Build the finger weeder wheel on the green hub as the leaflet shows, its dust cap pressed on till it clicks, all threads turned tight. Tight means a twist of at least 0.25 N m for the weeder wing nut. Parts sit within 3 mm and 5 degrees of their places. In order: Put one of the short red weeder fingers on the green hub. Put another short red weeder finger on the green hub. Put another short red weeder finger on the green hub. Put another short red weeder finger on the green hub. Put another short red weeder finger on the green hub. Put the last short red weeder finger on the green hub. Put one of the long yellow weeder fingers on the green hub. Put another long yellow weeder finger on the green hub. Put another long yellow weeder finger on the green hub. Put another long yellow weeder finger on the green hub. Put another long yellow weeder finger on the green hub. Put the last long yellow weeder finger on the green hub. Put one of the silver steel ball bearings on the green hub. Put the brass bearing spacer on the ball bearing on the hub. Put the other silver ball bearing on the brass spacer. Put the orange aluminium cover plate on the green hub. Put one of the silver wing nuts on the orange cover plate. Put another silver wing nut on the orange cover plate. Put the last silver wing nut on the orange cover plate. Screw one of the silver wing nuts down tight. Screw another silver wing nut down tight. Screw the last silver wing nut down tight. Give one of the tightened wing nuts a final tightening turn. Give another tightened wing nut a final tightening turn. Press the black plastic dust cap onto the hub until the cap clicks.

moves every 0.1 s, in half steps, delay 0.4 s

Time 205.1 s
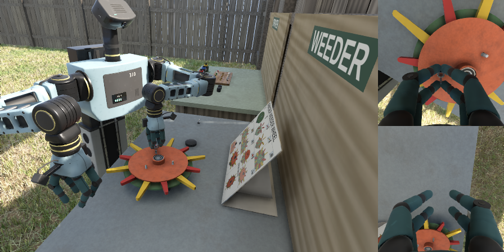C527 R432609355501600498403501526029t519477631i519523631m481523631r481477631e361571381 L467628448500600500544500410000t519506630i519493631m481493631r481507630e518580505

L501502503
hold
hold
Lt500491496i500516492m500515492r500485492
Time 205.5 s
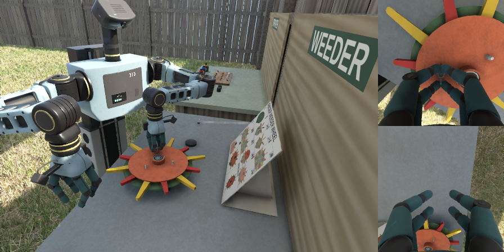C527 R432609355501600498403501526029t519477631i519523631m481523631r481477631e361571381 L467632448500600500544500410000t519507630i519493631m481493630r481507630e518582505

Lt500499500i500499500m500499500r500499500
Lt500502500i500498500m500498500r500502500
Lt500504500i500496500m500496500r500504500
Lt500507500i500494500m500494500r500507500
Lt500507500i500494500m500494500r500507500
Lt500504500i500496500m500496500r500505500
Lr500502500
L501486503t500500501
